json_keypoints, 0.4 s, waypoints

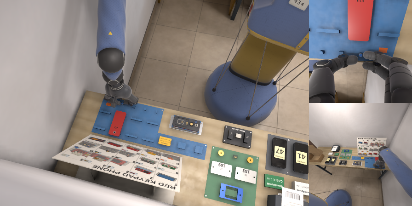R 712 -562 17, 0 -2 -100, 22 -97 2, 12, tips 0 -18 159, 15 16 160, -15 16 160. Base. Camera 1007 -214 1012, -33 -20 -92, -46 89 -3
{"arm": {"points": [711.5, -559.7, 136.8, 708.4, -546.2, 16.5, 715.4, -577.0, 17.1], "thumb": [0.0, -17.7, 158.8], "index": [15.2, 16.2, 160.3], "middle": [-15.2, 16.4, 159.6]}, "base": [0.0, 0.0, 0.000]}

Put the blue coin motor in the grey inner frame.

{"arm": {"points": [711.0, -558.8, 129.6, 708.0, -545.6, 9.3, 715.2, -576.4, 9.9], "thumb": [0.0, -18.1, 158.8], "index": [15.2, 16.1, 160.3], "middle": [-15.2, 16.5, 159.5]}, "base": [-0.1, 0.0, 0.000]}
